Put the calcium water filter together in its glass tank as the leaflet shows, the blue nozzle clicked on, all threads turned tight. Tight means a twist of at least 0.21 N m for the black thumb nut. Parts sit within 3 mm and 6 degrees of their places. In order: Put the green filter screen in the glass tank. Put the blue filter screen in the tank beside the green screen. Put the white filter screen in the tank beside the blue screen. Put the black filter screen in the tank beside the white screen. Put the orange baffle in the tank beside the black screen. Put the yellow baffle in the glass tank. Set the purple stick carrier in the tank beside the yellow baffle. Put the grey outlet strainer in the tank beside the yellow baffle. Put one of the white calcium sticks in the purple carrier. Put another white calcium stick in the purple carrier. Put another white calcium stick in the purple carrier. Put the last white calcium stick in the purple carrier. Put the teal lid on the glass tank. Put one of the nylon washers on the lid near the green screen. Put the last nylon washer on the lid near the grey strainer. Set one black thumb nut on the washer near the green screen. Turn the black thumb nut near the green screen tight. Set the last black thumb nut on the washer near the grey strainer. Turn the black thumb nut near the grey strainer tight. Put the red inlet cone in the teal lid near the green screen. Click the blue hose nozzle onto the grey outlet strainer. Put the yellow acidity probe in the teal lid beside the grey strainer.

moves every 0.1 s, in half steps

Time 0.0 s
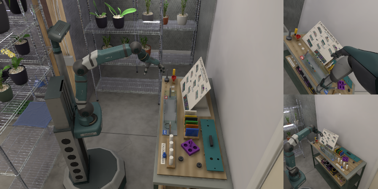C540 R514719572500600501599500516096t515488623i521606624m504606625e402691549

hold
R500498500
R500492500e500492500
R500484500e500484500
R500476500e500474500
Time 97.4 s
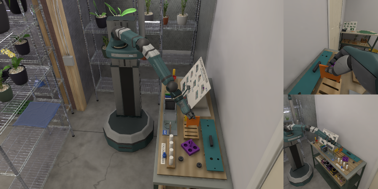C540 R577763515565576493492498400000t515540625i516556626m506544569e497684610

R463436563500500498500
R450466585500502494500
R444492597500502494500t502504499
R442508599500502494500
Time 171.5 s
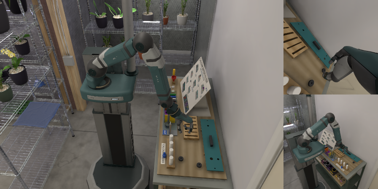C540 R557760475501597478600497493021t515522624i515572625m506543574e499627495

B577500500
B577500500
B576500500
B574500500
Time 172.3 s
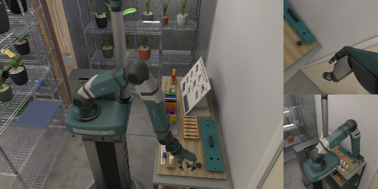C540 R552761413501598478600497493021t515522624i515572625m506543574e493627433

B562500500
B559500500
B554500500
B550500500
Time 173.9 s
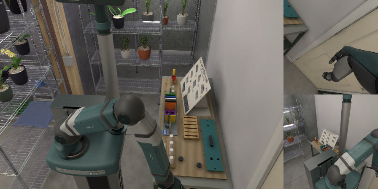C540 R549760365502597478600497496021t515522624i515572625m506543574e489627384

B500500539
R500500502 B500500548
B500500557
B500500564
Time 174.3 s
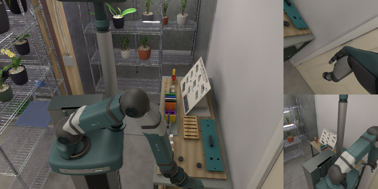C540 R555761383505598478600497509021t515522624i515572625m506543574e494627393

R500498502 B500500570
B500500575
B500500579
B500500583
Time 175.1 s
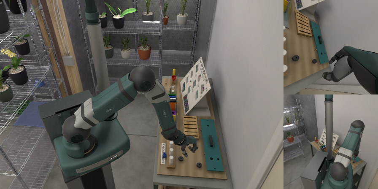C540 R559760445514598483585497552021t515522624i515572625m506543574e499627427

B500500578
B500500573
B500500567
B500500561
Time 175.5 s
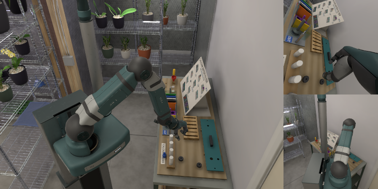C540 R550760473517598486572497569021t515522624i515572625m506543574e496627443

B500500553
B500500544
R500500498 B500500535
B500500526
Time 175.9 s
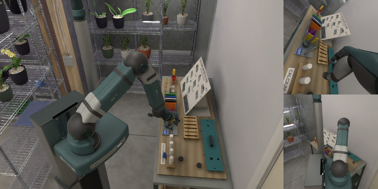C540 R542760490519597488562497578021t515522624i515572625m506543574e492627453

B500500515
R500500498
hold
hold
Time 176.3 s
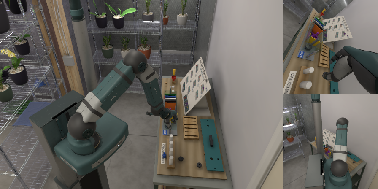C540 R540760493519597489560497580021t515522624i515572625m506543574e491627455

hold
R498518502
R498538502
R500560504
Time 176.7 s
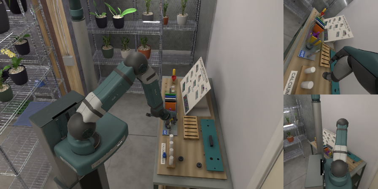C540 R540764493519598489560497580021t515522624i515572625m506543574e493630456

R500572506500498500500
R498566506
R496548504
R498524502
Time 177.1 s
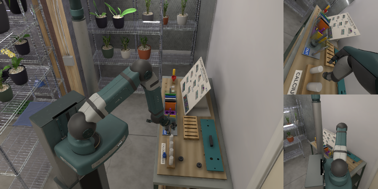C540 R540777494519598489559498580021t515522624i515572625m506543574e497641460

hold
hold
hold
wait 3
R500512498
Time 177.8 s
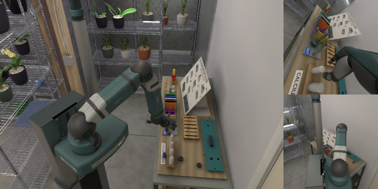C540 R540778494519598489559497580021t515522624i515572625m506543574e498642460

R502522498
R502524500
R502520502
R500518500
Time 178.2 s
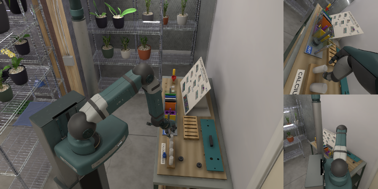C540 R540783494519598489559497580021t515522624i515572625m506543574e499646461

R500518500
R500518500
R500514500
hold
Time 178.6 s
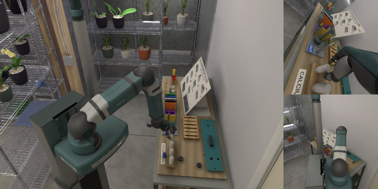C540 R540786494519597489559497580021t515522624i515572625m506543574e500649462

R500502498
Rt500505500i500495500
R500500500
hold
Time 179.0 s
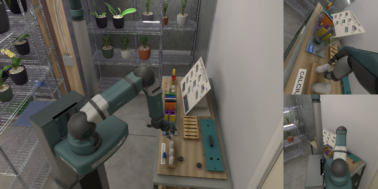C540 R541786494519597489559497580016t515525624i515569625m506543574e500650462

Rt500504500i500495500
Ri500495500
Rt500503500i500495500
Rt500503500
Ri500497499
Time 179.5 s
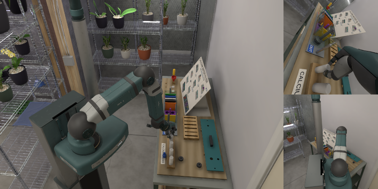C540 R541786494519597489559497580011t515528624i515564626m506543574e500650462

Rt500504499i500495498m500500497
hold
Rt501506499i501494499m500500497
Rm500500497
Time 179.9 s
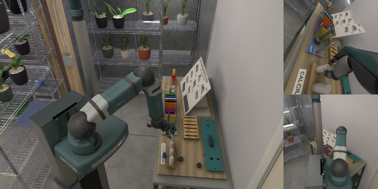C540 R541786494519597489559497580010t515528624i515563625m506544571e500650462

Rm500500497
R500498500t500506499m500500497
R500482500
R500466500m500500498
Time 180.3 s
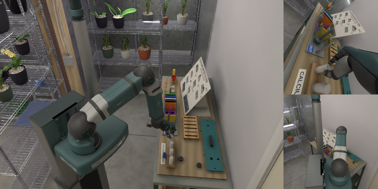C540 R541786494519597489559497580010t515528625i516563626m507544568e500648462

R498462498
R500464498
R500462500
R500454500
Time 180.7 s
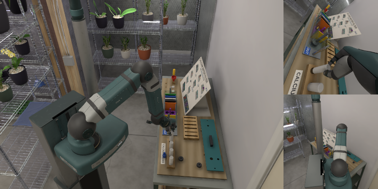C540 R540778494519597489559497580010t515528625i516563626m507544567e497641460

R500430500
R502406502
R502400516500498500500
R503408536500494500500
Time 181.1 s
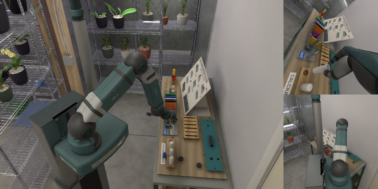C540 R541760496520597490559497581010t515529625i516563626m507544567e491627456

R510438568498490500500
R514470594498488502500
R514492606500486502500
R514496610500486500500
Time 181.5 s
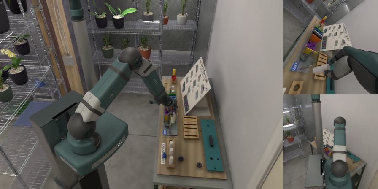C540 R543752513520598490552498585010t515529625i516563626m507544567e487626459

R514496608502488498500
R514496608502488498500
R512498608500488500500
R512498610500490500500
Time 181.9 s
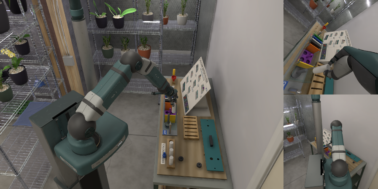C540 R547751535521597492544498590010t515529625i516563626m507544567e486635468

R512500610502490500500
R512508604502490498500
R508538584502492498500
R507572558
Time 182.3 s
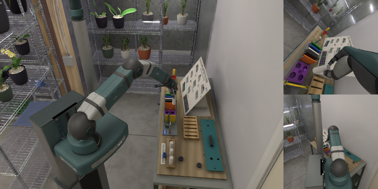C540 R549754556521597493538498592010t515529625i516563626m507544567e486650476

R503596530502498500500
R500602510
R498590498
R498566498
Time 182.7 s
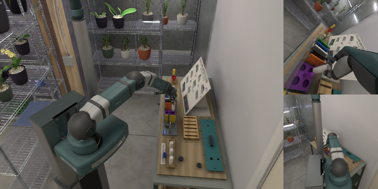C540 R550774560521598493537498593010t515529625i516563626m507544567e488669479

R500534498
hold
hold
hold
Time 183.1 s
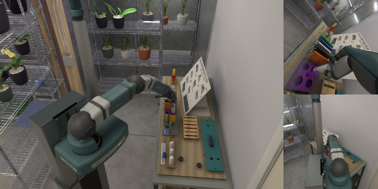C540 R550778560521597494537498593010t515529625i516563626m507544567e488673479

hold
hold
hold
R498502500
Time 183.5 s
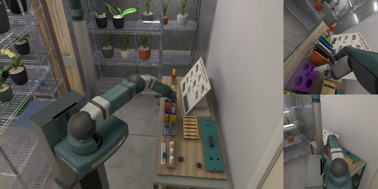C540 R550778560522597494537497593010t515529625i516563626m507544567e488673479

R496504502
R496506502498500502500
R498506500
R500510500500500500500
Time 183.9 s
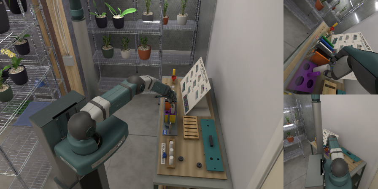C540 R549779560521598493537499593010t515529625i516563626m507544567e488675480

R500512500
R500510500
hold
hold
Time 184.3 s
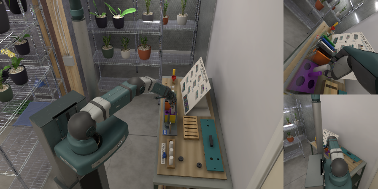C540 R549781561521598494537498593010t515529625i516563626m507544567e488677480

hold
R498504498
R500508498t501504499i500496499
R500508500t500501500i500499500
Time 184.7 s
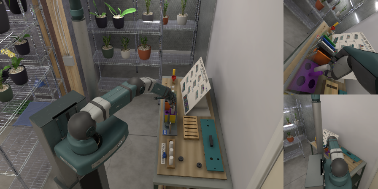C540 R549782560521598494537498593010t515529625i516563626m507544567e488678480

Rt500499500i500501500
Rt500497500i500503500
Rt500496500i500504500
Rt500498500i500504500m500500501
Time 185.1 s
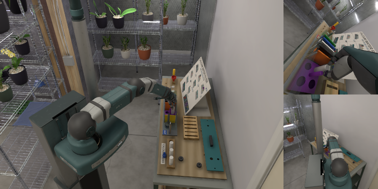C540 R549783561521598494537498593013t515527625i515565626m507544567e488678480

Ri500502500m500500502
Rt500501500m500499503
Rm500499503
Rm500500502
Rm500500502
Rm500501501
hold
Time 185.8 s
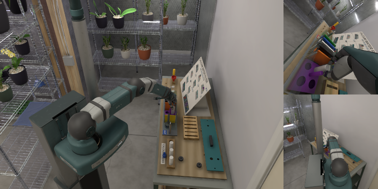C540 R549783560521598494537498593014t515526625i516567626m507543571e488678480

R500498498i499501500
R500488498i499502499
R500476500i500501500m500500501
R498470500i500499500m500500502
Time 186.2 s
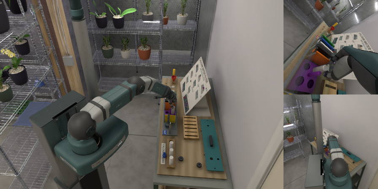C540 R549779560521598494537498593015t515526625i515569625m507544571e488676480

R498466500i500499500
R500452500m500500502
R500436494
R499438466500504502500
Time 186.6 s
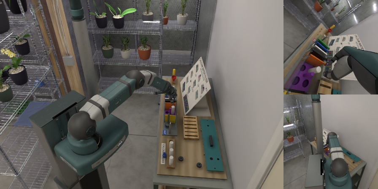C540 R549771560521598494537498593015t515526625i515568625m507543573e487666479

R495452434500510502500t500496500i500505500
R494480410502512504500
R492506400502514504500i500504500
R492520394502516504500
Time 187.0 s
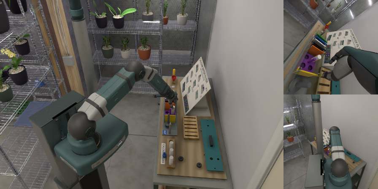C540 R547766541518598494546497589021t515522625i515572625m507544574e489650474

R492522394502516504500
R494520394502518504500
R494520392502518504500
R494520394502518504500
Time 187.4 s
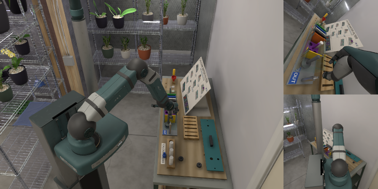C540 R546770519515599493557497582021t515522625i515572625m507544574e492643467

R494522394500518504500
R494520394502520504500
R494520392502522504500
R494520394502522504500
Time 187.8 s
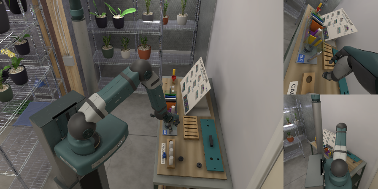C540 R544775497511599493569497573021t515522625i515572625m507544574e497640460

R494520396502520504500
R496516414502518502500
R497512436502514502500
R499506464
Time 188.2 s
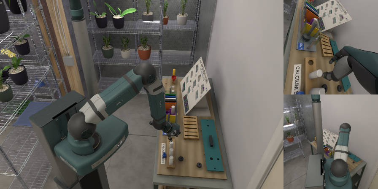C540 R543778482509599494576497565021t515522625i515572625m507544574e501640454

hold
hold
R502500500500500500500
hold
hold
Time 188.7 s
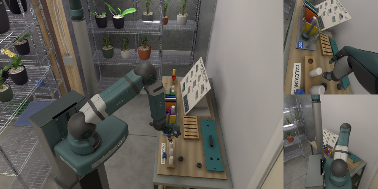C540 R543778481509599493577497564021t515522625i515572625m507544574e502640453

hold
R490512498500498500500
R480522498
R480524498
R488520500500498500500
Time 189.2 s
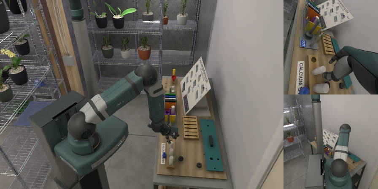C540 R540781480509599493577497564021t515522625i515572625m507544574e502643454

R494518500
R498520500
R500518500
R500514500
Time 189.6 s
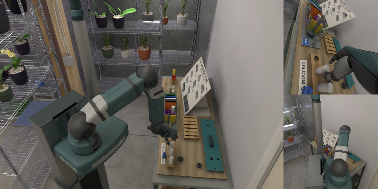C540 R540785481509599493576497565021t515522625i515572625m507544574e503646455

R500508498
R500504498
hold
Rt500507500i500495500
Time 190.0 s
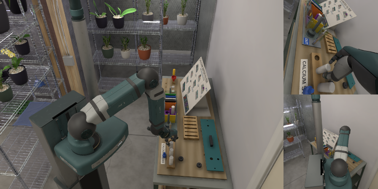C540 R540787480509599493576497565021t515522625i515572625m507544574e504648455

hold
Rt500507500i500495500
Rt500506500i500495500
Rt500505500i500495500
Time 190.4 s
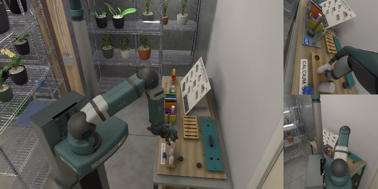C540 R540787480509599493576497565012t515529625i515568625m507544574e504648455

Rt500505500i500495500
Rt500503499i500497499
Rt501506498i501495499m500500498
Rm500500497
Rt500508498i501493499
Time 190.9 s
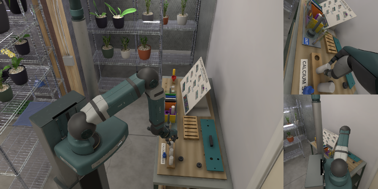C540 R539787480509599493576497565009t515531625i515566626m507544573e504648455

Rm500500497
hold
Ri501493498m500500497
R500496500
R500480500m500500497
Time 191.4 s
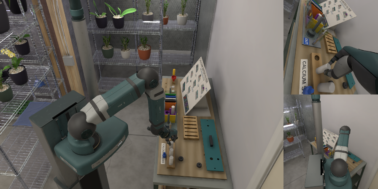C540 R540786480509599493576497565008t515531625i515565626m507544568e504647455

R500464500
R498462500
R498464500
R500462500
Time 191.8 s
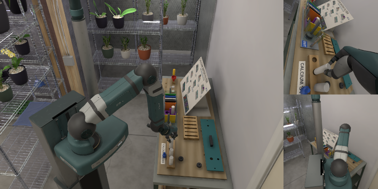C540 R539779480509599493576497565008t515531625i515565626m507544566e502641454

R500452500
R500428500
R500404502
R504400518500496500500
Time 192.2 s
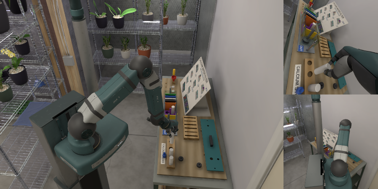C540 R539765481509599493576497565008t515531625i515565626m507544566e496628450

R505410540500492500500
R510442572500488502500
R514472596500486502500
R516492610500484500500
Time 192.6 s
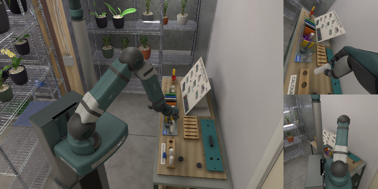C540 R541752494509599494571498570008t515531625i515565626m507544566e488621451

R514496612500484500500
R512498610500484500500
R512498610500486500500
R512498610502486500500
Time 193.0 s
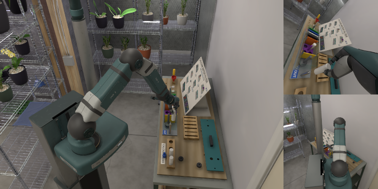C540 R545751517510599494563499578008t515531625i515565626m507544566e487627460

R512496612502488500500t502507498
R512500610502488498500
R512508606500488498500
R508538586500490500500
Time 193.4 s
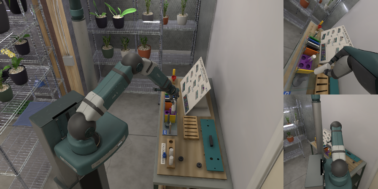C540 R548752540510599495555499583008t516531625i515565626m507544566e487638469

R507570562
R503596532502498500500
R500602510
R498588498
